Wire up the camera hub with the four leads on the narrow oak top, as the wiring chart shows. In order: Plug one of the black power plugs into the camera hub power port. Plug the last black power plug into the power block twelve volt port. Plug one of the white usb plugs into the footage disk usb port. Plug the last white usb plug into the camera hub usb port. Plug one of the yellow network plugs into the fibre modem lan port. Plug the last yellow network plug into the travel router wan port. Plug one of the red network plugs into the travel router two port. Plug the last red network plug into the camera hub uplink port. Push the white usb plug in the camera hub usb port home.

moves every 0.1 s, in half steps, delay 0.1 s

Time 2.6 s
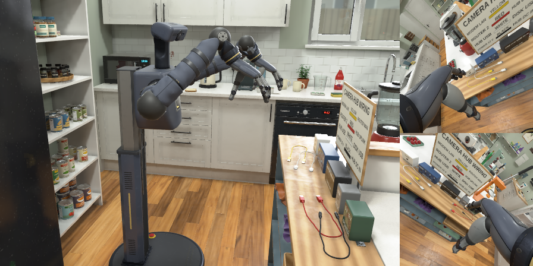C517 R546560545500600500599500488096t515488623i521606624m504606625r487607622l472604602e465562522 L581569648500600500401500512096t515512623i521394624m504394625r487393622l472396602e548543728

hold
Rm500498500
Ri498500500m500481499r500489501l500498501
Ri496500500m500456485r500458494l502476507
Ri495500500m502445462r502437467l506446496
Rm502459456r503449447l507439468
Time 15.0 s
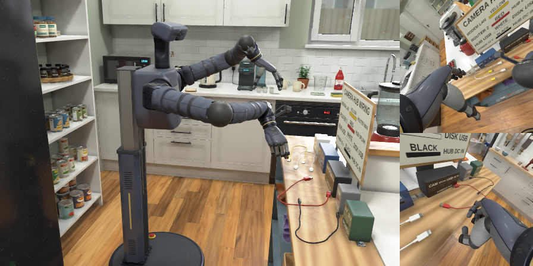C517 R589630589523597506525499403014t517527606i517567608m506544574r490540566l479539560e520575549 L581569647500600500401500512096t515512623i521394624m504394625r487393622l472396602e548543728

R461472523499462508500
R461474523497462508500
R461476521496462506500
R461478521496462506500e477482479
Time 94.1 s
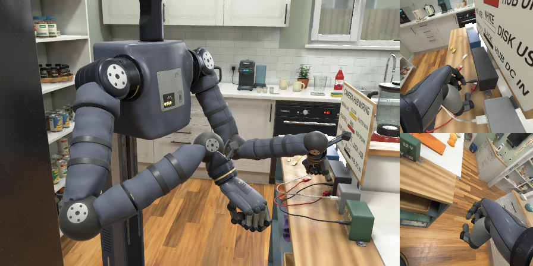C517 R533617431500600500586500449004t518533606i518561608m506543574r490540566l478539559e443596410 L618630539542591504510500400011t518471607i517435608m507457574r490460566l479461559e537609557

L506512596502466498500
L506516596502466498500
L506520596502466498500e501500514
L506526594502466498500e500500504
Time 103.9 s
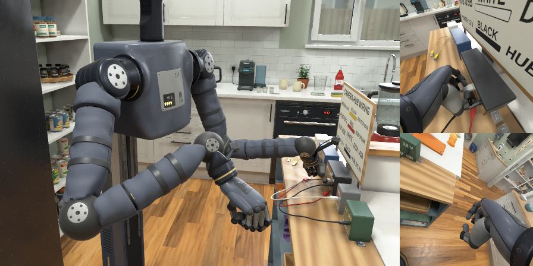C517 R533617431500600500586500449004t518533606i518561608m506543574r490540566l478539559e443596410 L626642554545589489481497402004t518466606i518440609m507454563r490457555l478458550e527613568

L500500498t500493496i501508496
L502500500t499501500i500499500
Lt500502500i500498500
L500496500t500504500i500496500
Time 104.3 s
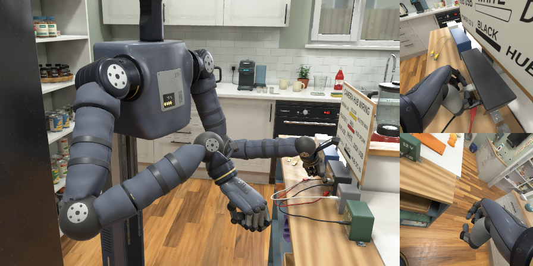C517 R533617431500600500586500449004t518533606i518561608m506543574r490540566l478539559e443596410 L626642554545589489481497402005t517467607i518439610m507454563r490457555l478458550e527613568

L496482502
L488464505
L484456505t500499500i500499499m500501504r500501502l500501501
L484458505t500499500i500500499m500501506r500502506l501502505e501500512
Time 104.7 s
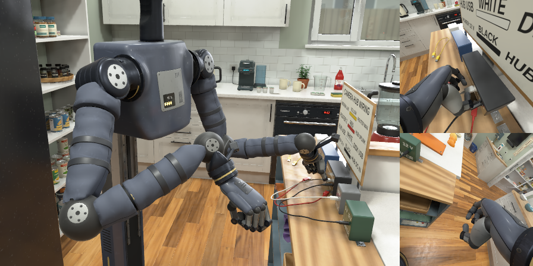C517 R533617431500600500586500449004t518533606i518561608m506543574r490540566l478539559e443596410 L624636555545589489481497402010t517470606i518436609m507455564r490457556l478458550e526613569

L490474503m500500506r500501504l501502504
Li500501499m500500506r500501507l501501506
Lm500501505
Lm500501504r500501505l500500504
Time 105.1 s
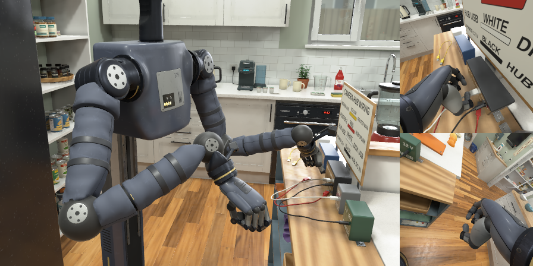C517 R533617431500600500586500449004t518533606i518561608m506543574r490540566l478539559e443597410 L622632555545589489481497402008t517469606i518436608m507455571r490459562l479461556e527613570

L500498502500502500500t500502500i499498500r500500502
L499492510500510500500r500500501
L495488520500518500500i500499500
L492486533500528500500
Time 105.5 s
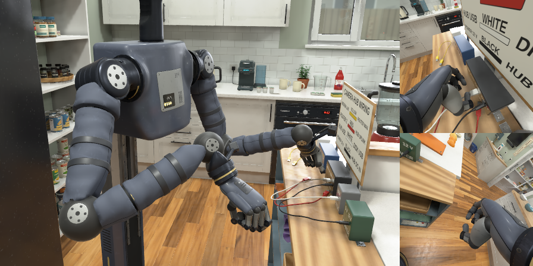C517 R533617431500600500586500449004t518533606i518561608m506543574r490540566l478539559e443597410 L622631556544589487476497403010t517471606i517435608m507456574r490459566l478460559e525613574

L491482539500534500500
L491480541500538500500
L491480539500540500500
L493482539500540500500e475476582
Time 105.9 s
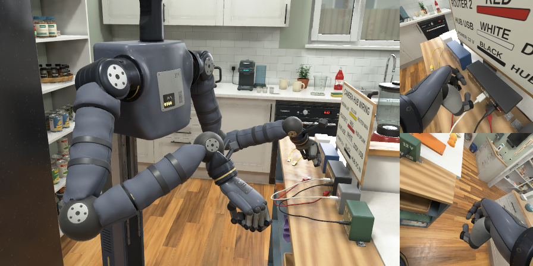C517 R533617431500600500586500449004t518533606i518561608m506543574r490540566l478539559e443597410 L620628564539589476452498412010t517471606i518435608m507456574r490459566l478460559e520611589

L493484539500540500500e475470582
L493484539500538500500e475468578
L492486537500538498500e475464574
L492486537500540498500e477460572
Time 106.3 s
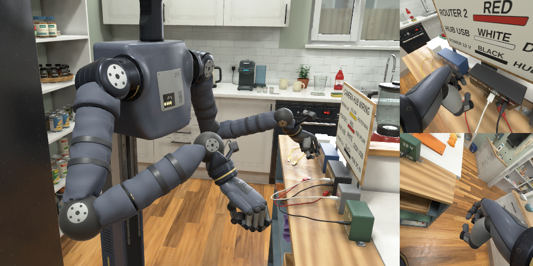C517 R533617431500600500586500449004t518533606i518561608m506543574r490540566l478539559e443596410 L618624571531589466429498430010t517471606i518435608m507456574r490459566l478460559e515604606

L490486537500540500500
L492488537500538500500
L492490537500538500500
L492490537500540500500
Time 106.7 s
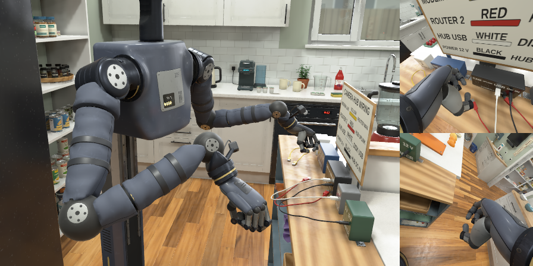C517 R533617431500600500586500449004t518533606i518561608m506543574r490540566l478539559e443596410 L616622579520589459412499453010t517471606i518435608m507456574r490459566l478460559e511594619

L492490535500540500500
L492490535498538500500
L492492535498538500500
L494494534500540498500
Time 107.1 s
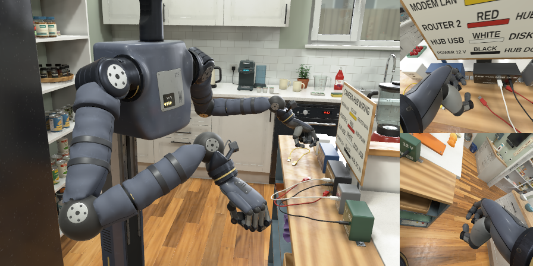C517 R533617431500600500586500449004t518533606i518561608m506543574r490540566l478539559e443596410 L614619587506589455401498484010t517471606i518435608m507456574r490459566l478460559e510584629

L494494534500540498500
L492496535500538500500
L492498533500538500500
L494498532500540500500
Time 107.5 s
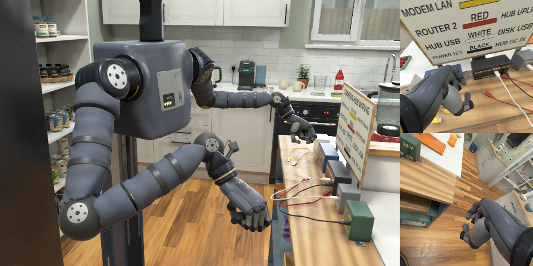C517 R533617431500600500586500449004t518533606i518561608m506543574r490540566l478539559e443596410 L612619594495589455400499510010t517471606i518435608m507456574r490459566l478460559e512578632

L494502532500540500500
L492506533500540498500
L492508531500538498500
L494508526500530500500
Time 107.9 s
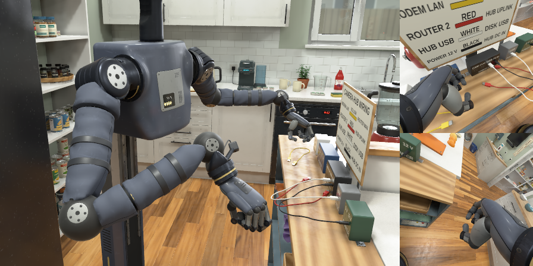C517 R533617431500600500586500449004t518533606i518561608m506543574r490540566l478539559e443596410 L610620602482589459409500541010t517471606i518435608m507456574r490459566l478460559e519576632

L495510520500522500500
L497506510500512500500
hold
L500500500
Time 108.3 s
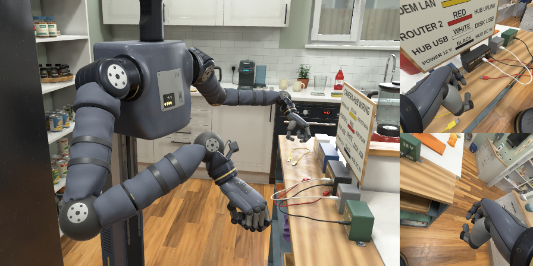C517 R533617431500600500586500449004t518533606i518561608m506543574r490540566l478539559e443596410 L609621605477589460414500550010t517471606i518435608m507456574r490459566l478460559e522576631

L500500500
B501500501
B506500511
B516500528
L502502502 B526501545
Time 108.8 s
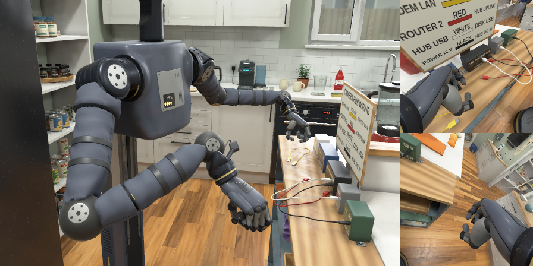C517 R536617432500600500587500451004t518533606i518561608m506543574r490540566l478539559e450596408 L608621607478589460412500548010t517471606i518435608m507456574r490459566l478460559e521576632

R510502499 B532502554
B532502553
B526501542
B516500525
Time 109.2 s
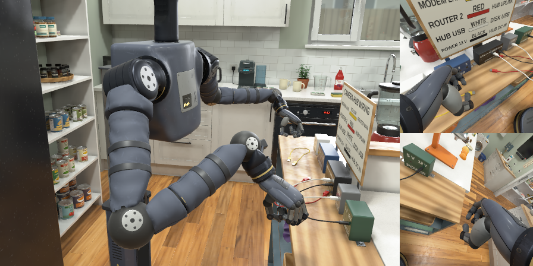C517 R565617440499600500594501466004t518533606i518561608m506543574r490540566l478539559e479597403 L606622625485589457406500533010t517471606i518435608m507456574r490459566l478460559e515576635

R488498501
R488498497 L492494497
hold
hold
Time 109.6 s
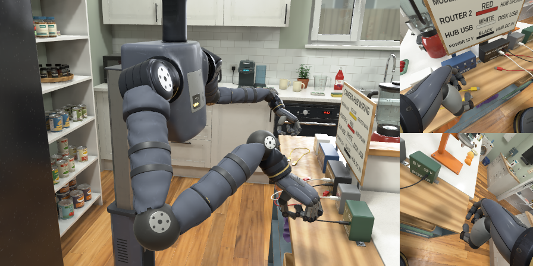C517 R565617441500600500595500468004t518533606i518561608m506543574r490540566l478539559e482596403 L605621626486589457405500532010t517471606i518435608m507456574r490459566l478460559e514576635

hold
hold
hold
R496498500
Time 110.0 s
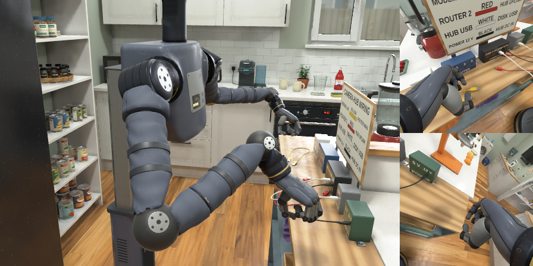C517 R566617441500600500595500468004t518533606i518561608m506543574r490540566l478539559e482596403 L605621626486589457405500532010t517471606i518435608m507456574r490459566l478460559e514576635

hold
hold
L507516508
L513532515
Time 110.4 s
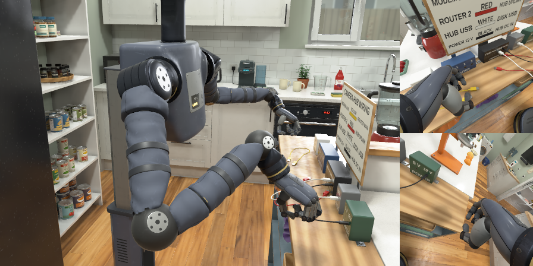C517 R566617441500600500595500468004t518533606i518561608m506543574r490540566l478539559e482596403 L605621627486589457405500532010t517471606i518435608m507456574r490459566l478460559e515576635

L520548523
L524560526
L524570526
L522570525
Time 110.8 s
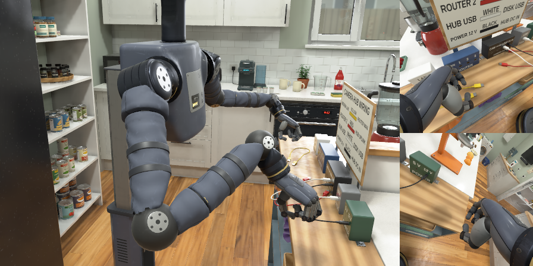C517 R566617441500600500595500468004t518533606i518561608m506543574r490540566l478539559e482596403 L609632632485589456405500532010t517471606i518435608m507456574r490459566l478460559e525579631

L515556517502500500500
L509538509
L502520504
hold
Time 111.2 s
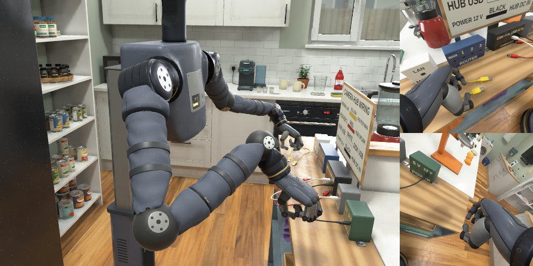C517 R566617441500600500595500468004t518533606i518561608m506543574r490540566l478539559e482596403 L612644635485589456405500532010t517471606i518435608m507456574r490459566l478460559e532581627

hold
L500500500
L500502498
L495510488
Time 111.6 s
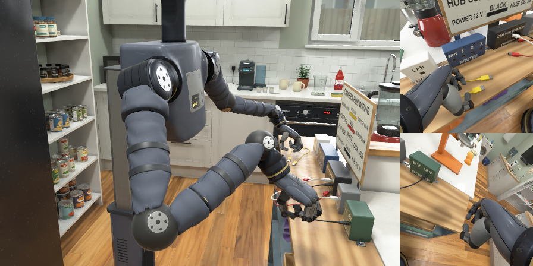C517 R566617441500600500595500468004t518533606i518561608m506543574r490540566l478539559e482596403 L612644635485589457405500532010t517471606i518435608m507456574r490459566l478460559e532581627

L493518478
L490526477
L493528478
L495528484
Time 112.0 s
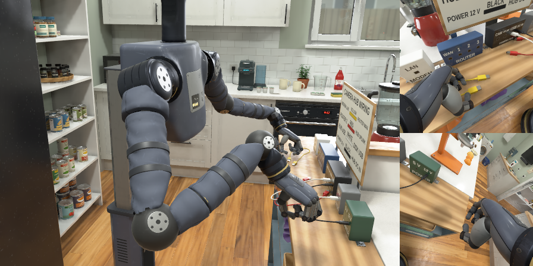C517 R566617441500600500595500468004t518533606i518561608m506543574r490540566l478539559e482596403 L611648631485589457405500532010t517471606i518435608m507456574r490459566l478460559e529584626

L499524492
L500514496
hold
L498502500
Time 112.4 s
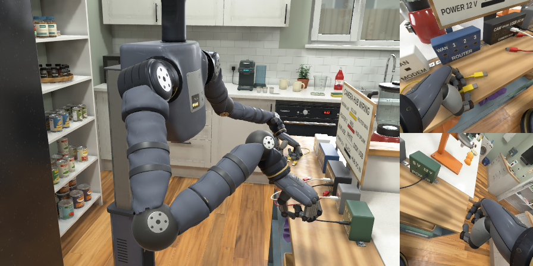C517 R566617441500600500595500468004t518533606i518561608m506543574r490540566l478539559e482596403 L610652629486589457405500532010t517471606i518435608m507456574r490459566l478460559e530586625

hold
hold
Lt500496500i500504500
Li500505500
Lt500496500
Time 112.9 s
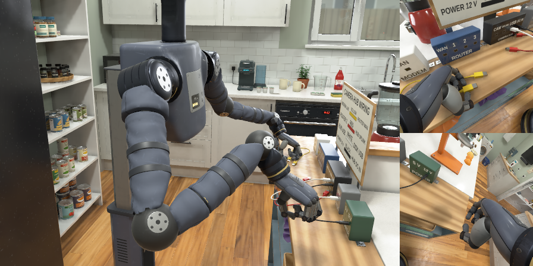C517 R566617441500600500595500468004t518533606i518561608m506543574r490540566l478539559e482596403 L610652629486589457405500532005t518468606i518439608m507456574r490459566l478460559e530586625

Lt500497500i501505500
Lt500500501i500501500
Lt501493496i502509495m500500499r500500499l501500499
Lt502483490i504517489m500500497r500500497l501500498
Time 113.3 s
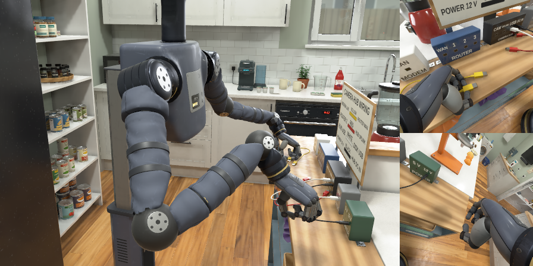C517 R566617441500600500595500468004t518533606i518561608m506543574r490540566l478539559e482596403 L610652629485589457405500532003t518467606i518441607m507456573r490459565l479460559e530586625

Lt502480487i504520486l501500497
Lt502483490i504517489m500500497r500500497
Lt502480488i504519487m500500497r500500497l500500498
Lt501484491i503516490m500500497l500500498
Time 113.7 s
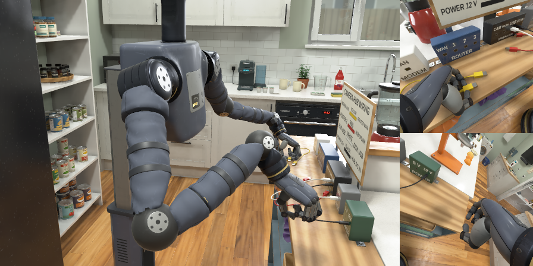C517 R566617441500600500595500468004t518533606i518561608m506543574r490540566l478539559e482596403 L610652629486589457405500532003t519466606i519440607m507456569r490460561l479460555e530586625

Lt500489493i502513493m500500497r500500497l500500498
Lt500491494i502511494m500500497l500499498
Lt500489494m500500497r500499497l500499498
Lt500491495m500500497l500499498
